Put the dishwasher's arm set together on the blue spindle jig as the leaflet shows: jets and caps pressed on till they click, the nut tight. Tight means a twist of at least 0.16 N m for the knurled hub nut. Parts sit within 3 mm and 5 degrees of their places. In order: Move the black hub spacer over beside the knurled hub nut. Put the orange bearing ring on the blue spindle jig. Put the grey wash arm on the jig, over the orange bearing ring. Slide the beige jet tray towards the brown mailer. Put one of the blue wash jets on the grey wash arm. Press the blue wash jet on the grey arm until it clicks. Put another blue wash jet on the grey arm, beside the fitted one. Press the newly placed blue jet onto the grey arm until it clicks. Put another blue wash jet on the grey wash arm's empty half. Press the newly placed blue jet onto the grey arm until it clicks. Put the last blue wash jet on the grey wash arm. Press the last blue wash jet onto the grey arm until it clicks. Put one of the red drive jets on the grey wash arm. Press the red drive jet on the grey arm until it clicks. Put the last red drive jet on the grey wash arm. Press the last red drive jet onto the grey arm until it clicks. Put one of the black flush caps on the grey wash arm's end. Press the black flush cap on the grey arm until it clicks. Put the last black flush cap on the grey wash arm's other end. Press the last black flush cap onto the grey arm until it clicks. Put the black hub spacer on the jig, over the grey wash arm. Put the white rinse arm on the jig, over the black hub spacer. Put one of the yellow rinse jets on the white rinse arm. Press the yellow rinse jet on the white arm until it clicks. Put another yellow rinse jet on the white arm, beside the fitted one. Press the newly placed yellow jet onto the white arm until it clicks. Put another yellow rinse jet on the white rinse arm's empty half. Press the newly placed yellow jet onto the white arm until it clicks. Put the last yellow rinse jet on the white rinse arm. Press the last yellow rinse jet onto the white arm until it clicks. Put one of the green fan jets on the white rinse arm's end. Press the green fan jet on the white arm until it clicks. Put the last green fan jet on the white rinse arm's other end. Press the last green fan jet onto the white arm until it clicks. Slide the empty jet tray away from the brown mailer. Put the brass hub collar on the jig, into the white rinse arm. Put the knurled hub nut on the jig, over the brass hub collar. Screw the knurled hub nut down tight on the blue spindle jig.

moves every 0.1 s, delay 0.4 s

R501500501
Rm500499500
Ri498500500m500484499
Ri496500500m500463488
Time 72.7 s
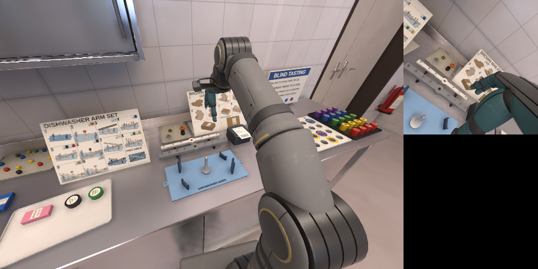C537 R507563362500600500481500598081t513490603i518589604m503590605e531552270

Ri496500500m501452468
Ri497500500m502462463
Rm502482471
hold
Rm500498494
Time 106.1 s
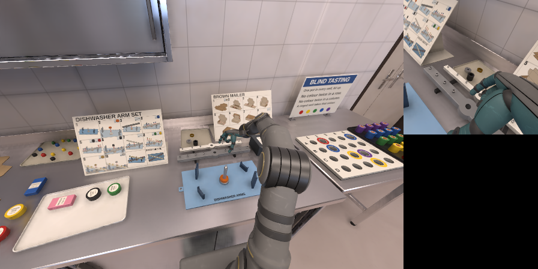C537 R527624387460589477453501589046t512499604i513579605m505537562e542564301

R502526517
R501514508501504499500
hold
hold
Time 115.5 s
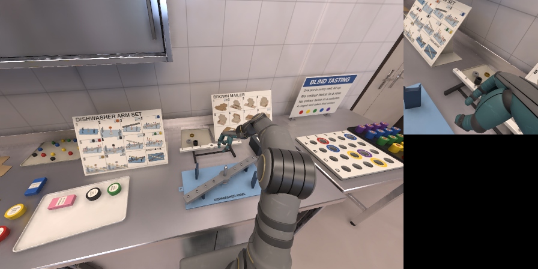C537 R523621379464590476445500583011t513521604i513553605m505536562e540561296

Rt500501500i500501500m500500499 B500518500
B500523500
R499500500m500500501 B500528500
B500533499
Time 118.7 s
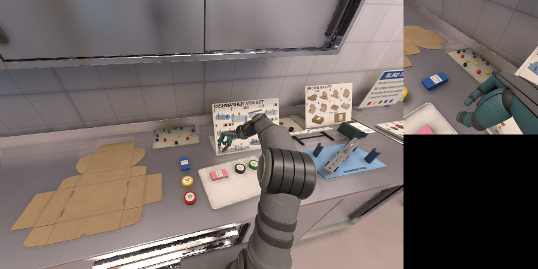C537 R523621379464590476445500583006t513526605i513552605m505536563e543560297

B499545499
B499541500
B500536500
B500531500
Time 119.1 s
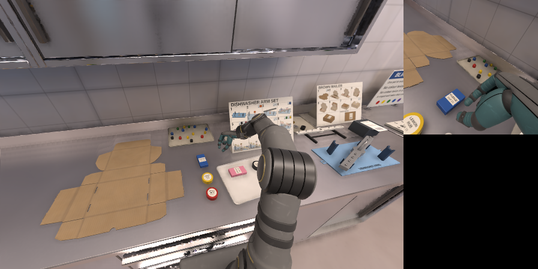C537 R523621379464590476445500583006t513526605i513552605m505536563e542560297

B500526500
B500521500
B500517500
B500512500
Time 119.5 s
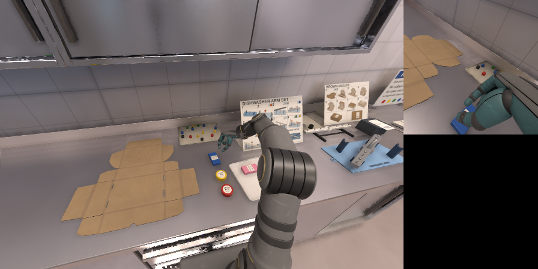C537 R523621379464590476445500583006t513526605i513552605m505536563e540560296

hold
hold
hold
hold
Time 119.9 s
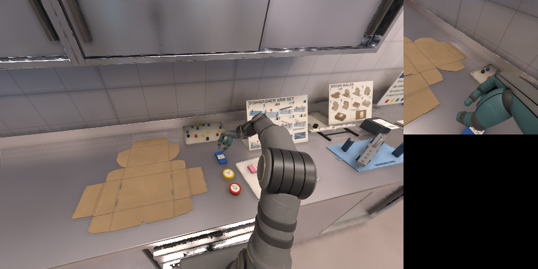C537 R523621379464590476445500583006t513526605i513552605m505536563e540560296

hold
R500502500
R500509500e500509500
R500518500e500518500
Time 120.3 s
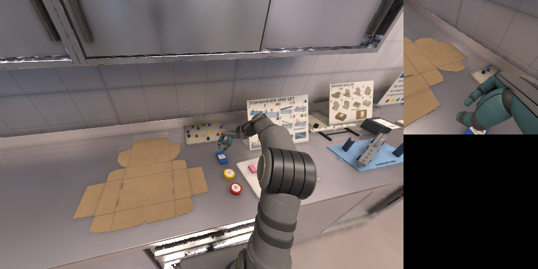C537 R523621379464590476445500583006t513526605i513552605m505536563e539561296

R500526501e500526500
R501530501e500528501
R501530500e500528501
R500526500e500527500
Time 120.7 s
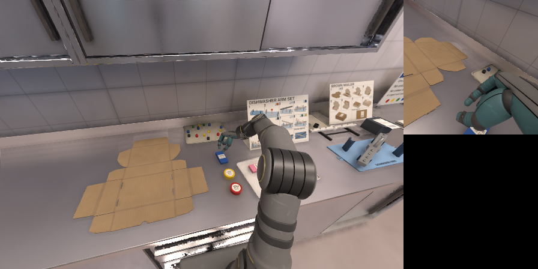C537 R523622379464590476445500583006t513526605i513552605m505536563e540561296

R500518500e500522499
hold
hold
hold
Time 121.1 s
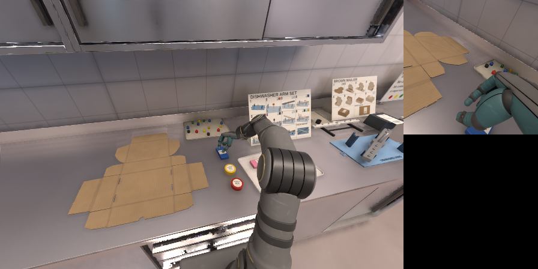C537 R523622379464590476445500583006t513526605i513552605m505536563e540560296

hold
R500493500
R500486500
R500480500
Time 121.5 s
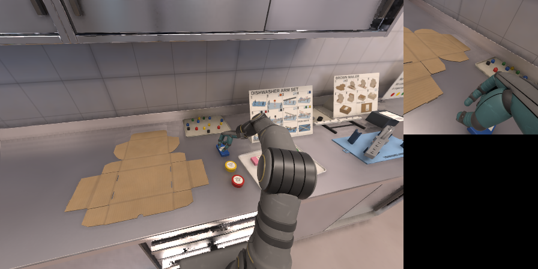C537 R523621379464590476445500583006t513526605i513552605m505536563e540561296

R500480500
R500485501
R500492500
hold
hold
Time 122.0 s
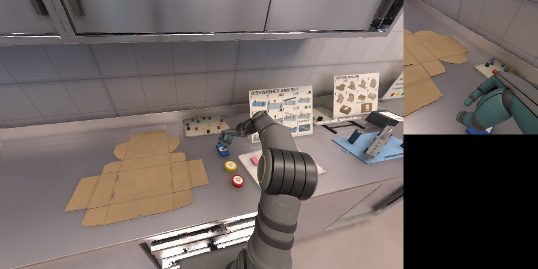C537 R523617379464590476445500583006t513526605i513552605m505536563e539560295

hold
R500500501
R500504507500502498500
R500514523500507492500
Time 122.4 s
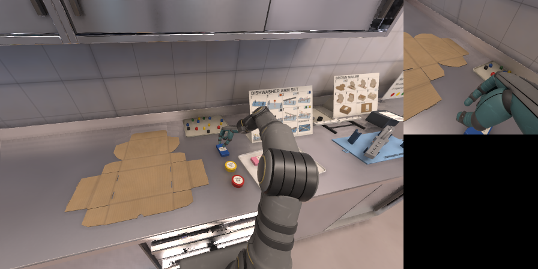C537 R523614379464590476445500583006t513526605i513552605m505536563e539560295

R498527547502513485500
R493538571506519480500
R484540589514523478500e483532545
R472535597522523480500e477538545
R460524593528519485500e474539540
R454513578529513491500e473536531
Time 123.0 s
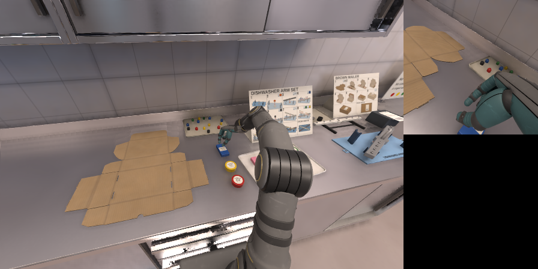C537 R523619389472594479453505588006t513526605i513552605m505536563e537564302

R459505555524508495500e477527520
R472501531516504498500
hold
hold
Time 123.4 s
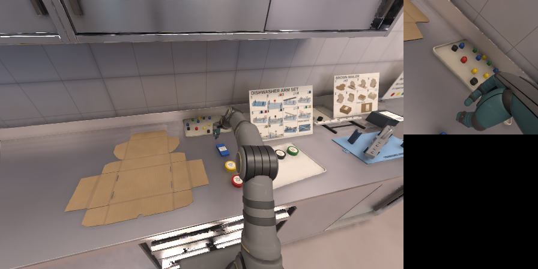C537 R515631420491599505475493597006t513526605i513552605m505536563e530577316

R500500501502500500500
hold
hold
R498505501
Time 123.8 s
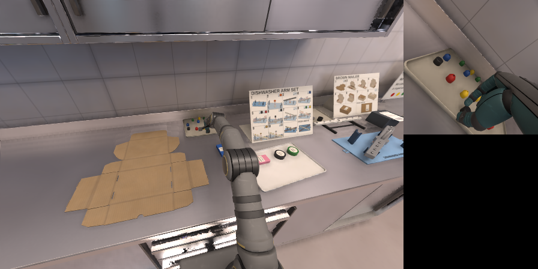C537 R506632431495597522479477595006t513526605i513552605m505536563e526581319

R495511503
R493518504
R494520503
R496520502
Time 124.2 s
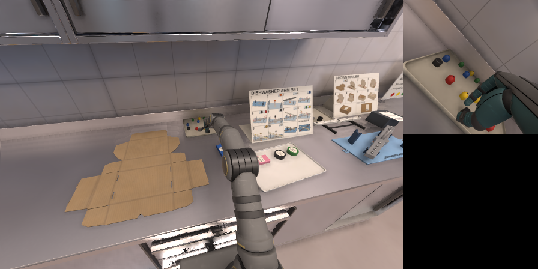C537 R506632431495597524479476595006t513526605i513552605m505536563e526581319

R498517501t500503500i500497500
R499512500t500505500i500495500
Rt500505500
Rt500503499i500497499m500500499
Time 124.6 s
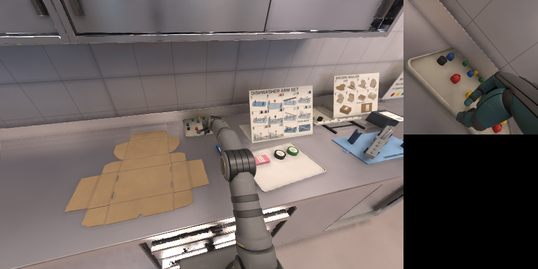C537 R504637432495597524480476595006t513526605i513552605m505536563e525583321

Rt500507498i501493498m500500498
Rt501510496i502490496m500500497
Rt501509497
Rm500500497
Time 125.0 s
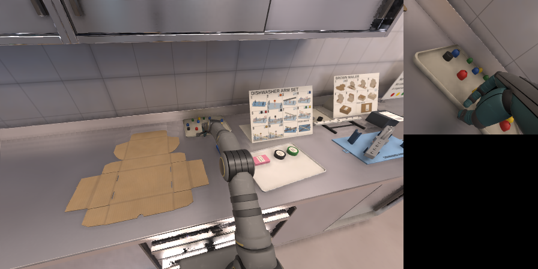C537 R504641433495597524480476595000t513530604i513549606m505536563e524585322

Rm500500497
R500498501498500500500
R500495501496500500500m500500497
R497493500496501500500
R491493497497504500500
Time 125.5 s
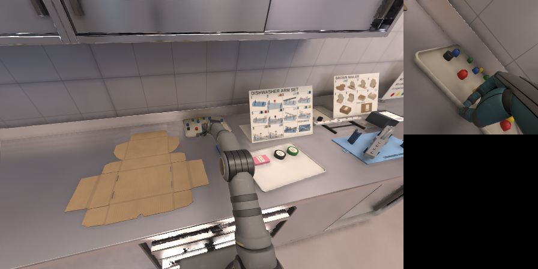C537 R504641433495597524480476595000t513534603i514545604m505537559e525585322

R485495494499506500500m500500498
R480497492499507500500
R478497490500508499500
R476497488500510499500m500501498
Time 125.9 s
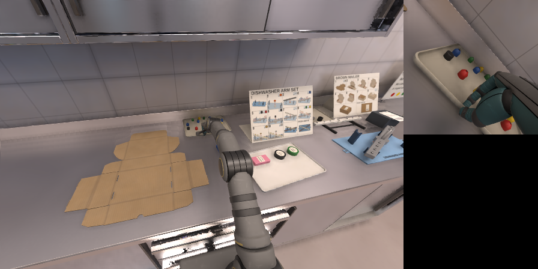C537 R503640433495598520480479596000t513534603i514545604m505537556e524586322

R473497487500511500500
R472497485500512500500
R471497484500512500500
R470497482500512500500
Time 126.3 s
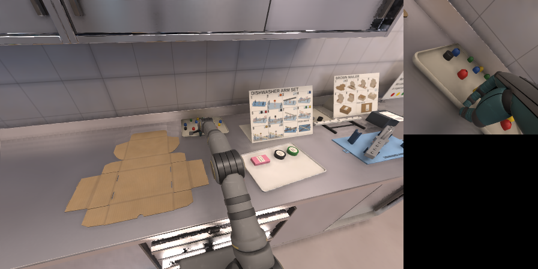C537 R496639430497598520488480597000t513534603i514545604m505537555e518585320

R471498480500511500500
R471498477500510500500
R473498475500508500500
R474498473500506500500
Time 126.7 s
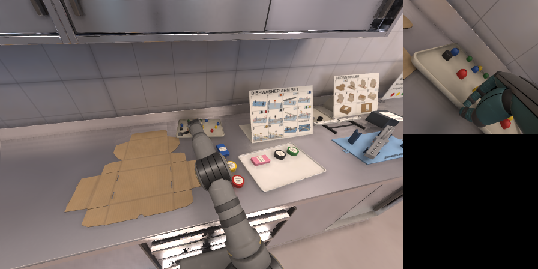C537 R487639425500598520502480598000t513534603i514545604m505538553e507583315

R477499471500504500500
R480499468
R484499466
R488498465500498499500
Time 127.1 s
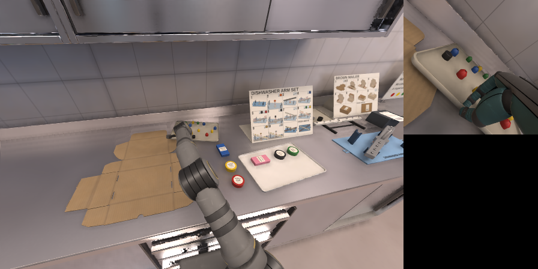C537 R476638416502598520513480597000t513534603i514545604m505538553e496583307

R492499465500496499500
R497499466500495500500
R501499467500494500500
R504499469499493500500
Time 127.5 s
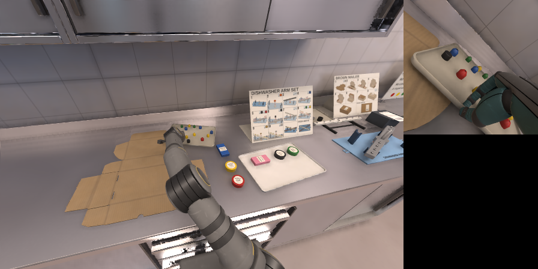C537 R470638405502598520515480597000t513534603i514545604m505538553e491578298

R506500471499492500500
R508500474499492500500
R508500476500493500500
R508499479500493500500
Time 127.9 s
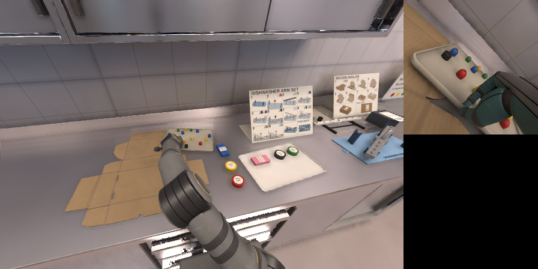C537 R469638394501598520508479598000t513534603i514545604m505538553e492571288

R507502484501495500500
R505506491503497500500
R503508496504499500500t501504499i500496499
Rt501500500i500499500
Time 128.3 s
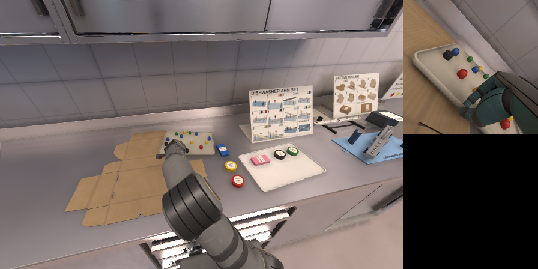C537 R471638387500598520500480598000t513534603i514545604m505538553e495567284

Rt500499500i500501500
Rt500498500i500502500
Rt500498500i500502500
Rt500497500i500503500
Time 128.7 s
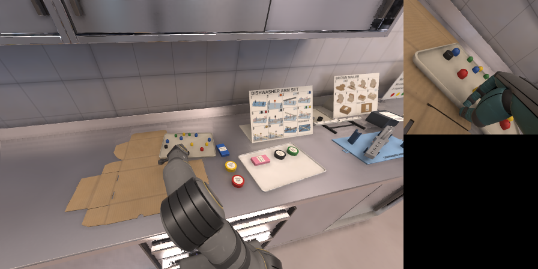C537 R473640384499597524497476597000t513533603i514546605m505538553e495566280

hold
Rt500497500
Ri500502500
R501497501t500497501
R502492502t500497501
R510483509499500500500
R520477517498501500500t499495501i499504501m500500503
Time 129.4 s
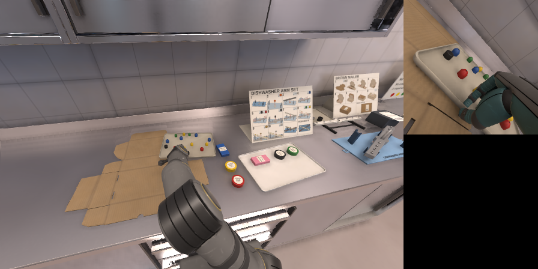C537 R473640384499597524497476597000t513531603i514549604m505538553e495566279

R533476528496502500500t500492501i499508501m500500504
R541478535494504500500t500492501i499508501m500499503
R547483541492505500500t500494500m500499505
R549488542491506501500m500500504
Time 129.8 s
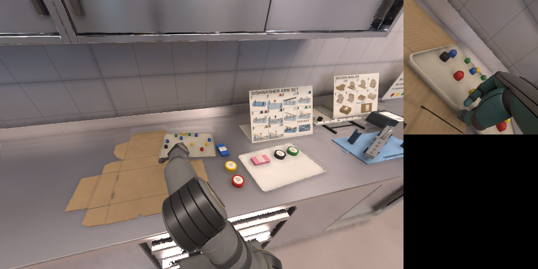C537 R474637385499597524497476597003t513529604i514550604m505538553e497565280

R550494543490506501500m500500505
R551498543490507501500i500501500m500499503
R551501543491506501500m500500502
R550502542492506500500
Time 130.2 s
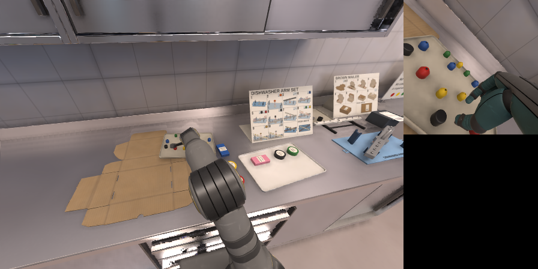C537 R487631396500599516501484599014t513521605i513558605m506537558e506562289

R544502536494504500500
R535502529496503500500
R522501518498502501500
hold
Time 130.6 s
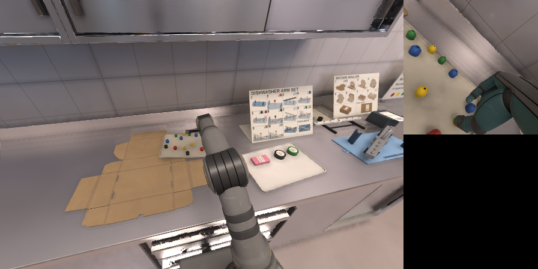C537 R504630410500600505509495599015t513520604i513559606m506536562e512568303

R504500503
hold
hold
hold
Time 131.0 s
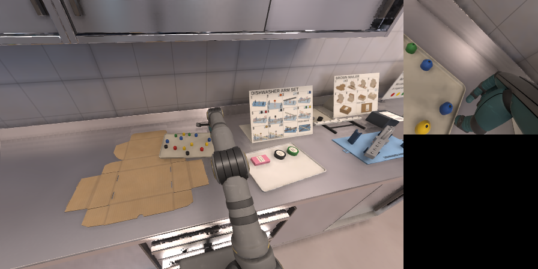C537 R515631419500600499512500599016t513520604i513559606m506537562e518577314

R495505500
R491510500
R488517500
R489519501
R493520501
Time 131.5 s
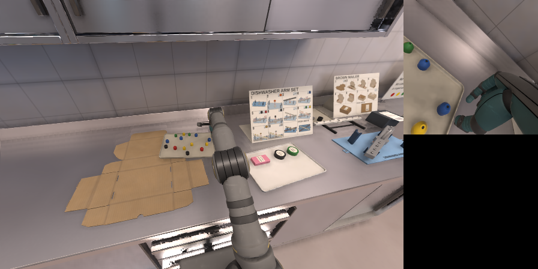C537 R515631419500600500513500599016t513520604i513559606m506537562e518577315

R496518500t500502500i500497500
R499511500t500504500i500495500
Ri500495500
Rt500504500i500495500
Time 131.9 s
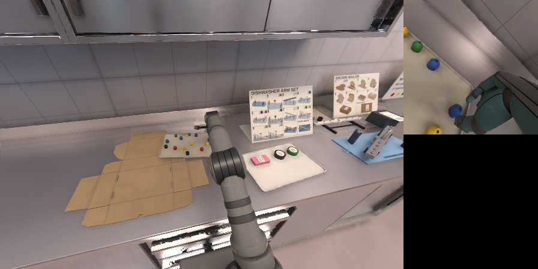C537 R512636420500600500513500599016t513520604i513559606m506537562e516579316

R501500500t500504500
Rt500503499i500495498
R501500500t500507498i501491497m500500498
Rm500500497
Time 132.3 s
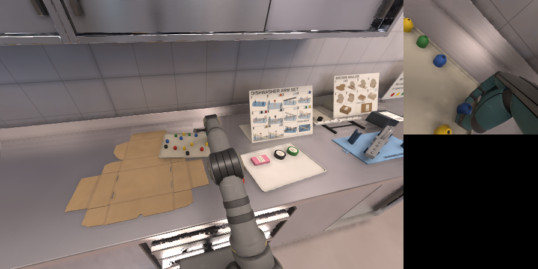C537 R511640420500600500513500599010t513523604i513555606m506537562e516580316

Rt500508498
R500497500t501508498m500500497
R500492500t501509498i501492498m500500497
R505482495
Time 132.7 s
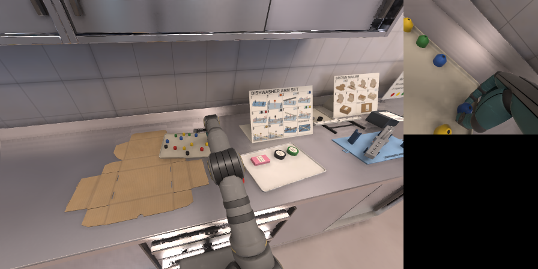C537 R511640420500600500513500599008t513524604i513552605m506537561e516580316

R513470485m500500497
R523461473
R530458464i502491497m500500498
R535458458t501510497i502490497m500500498
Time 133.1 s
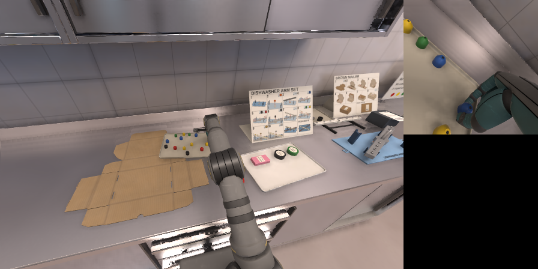C537 R511638419500600500513500599007t513525604i513552605m506537557e516579316

R537458455t501511497i502489497m500500498
R538458454
R538458454499500499500m500501499
R536461458
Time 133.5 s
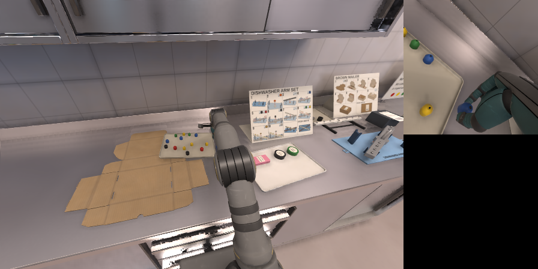C537 R518626411500600500513500599007t513525604i513552605m506537555e519570308

R531466463
R523476473t501509497i501490496
R513486485i501491497
hold
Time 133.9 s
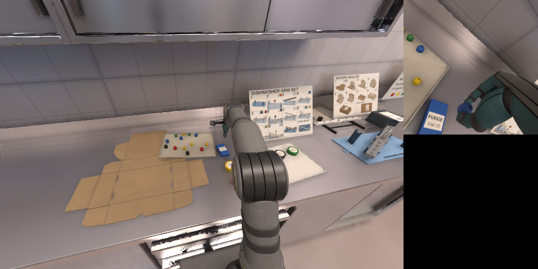C537 R531612396500600501513499599007t513525604i514552605m506538553e525559293

Rt501511497i501491497
Ri501490497
hold
hold
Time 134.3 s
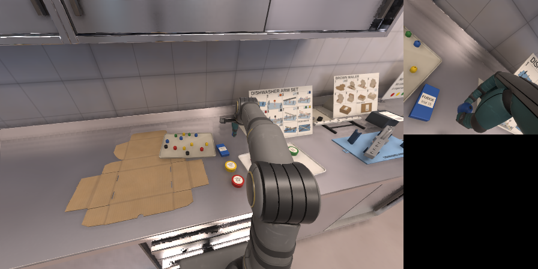C537 R537605387500600500512500599007t513525604i513552605m506538553e529555283

B500496500
B499489500
B498481500
B498474500
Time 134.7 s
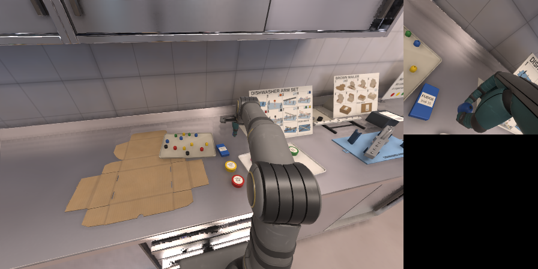C537 R538604387501600500513500599007t513526604i513552605m506538553e530555283

B498467501
B497460501
B496453500
B496447500
